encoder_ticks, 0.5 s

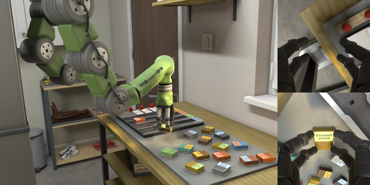R joints -22 21 -6 96 124 143 100, 485 -31 78, 0 0 -100, 70 72 0, 34, tips 18 -25 146, 18 26 146, -18 22 146, -18 -21 145. L joints 36 -29 64 73 127 139 -122, 363 402 113, 0 0 -100, 84 -54 0, 58, tips 18 38 147, 18 -37 147, -18 -37 147, -18 36 147. Torso joints 781. Base. Camera -93 -1053 498, 40 89 -23, 91 -42 -4
1793,2281,1982,3141,3454,3677,3189,34,18,-25,146,18,26,146,-18,22,146,-18,-21,145,2458,1721,2779,2876,3493,3626,664,58,18,38,147,18,-37,147,-18,-37,147,-18,36,147,781,0,0,2048

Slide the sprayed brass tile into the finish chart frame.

1586,2281,1999,3118,3462,3670,3021,20,18,-8,140,18,1,137,-18,3,139,-18,-2,138,2457,1722,2779,2876,3493,3626,664,58,18,37,147,18,-37,147,-18,-37,147,-18,37,147,781,0,0,2048
